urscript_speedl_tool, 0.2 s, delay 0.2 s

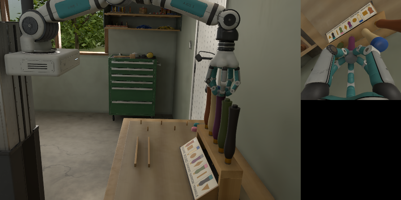R 268 225 930, 0 100 -4, 99 1 11, 29, tips 0 -22 145, 21 -7 145, 13 19 145, -13 18 145, -21 -7 145. Base. Camera 1418, 1 27 96, 100 -3 0

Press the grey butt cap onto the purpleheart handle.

speedl(in_tool([0.000, 0.000, 0.000, 0.00, 0.00, 0.00]), a=5)
rq_move(204)
set_thumb([0.000, -0.006, -0.001])
set_index([0.000, 0.000, 0.000])
set_middle([0.000, 0.000, 0.000])
set_ring([-0.005, 0.002, 0.000])
set_little([-0.008, -0.003, 0.004])
set_base([0.000, 0.000, 0.00])
